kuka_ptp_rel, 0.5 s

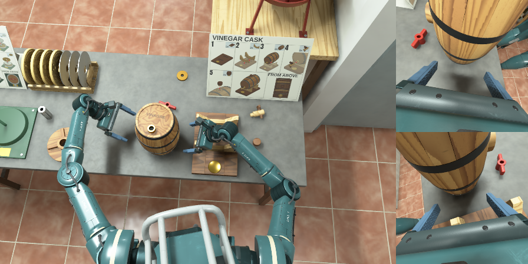R joints 56 19 -58 82 -101 64 -35, 529 47 88, 11 70 -71, 99 -15 0, 110. L joints 78 40 -87 37 -48 93 -107, 563 305 96, -12 -71 -70, -98 18 -1, 110. Torso joints 418. Base. Camera 66 -12 1377, 35 2 -93, 5 -100 0

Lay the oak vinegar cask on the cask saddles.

L: PTP_REL {A1 -0.30, A2 -0.88, A3 0.01, A4 -1.82, A5 0.15, A6 0.80, A7 -0.49}
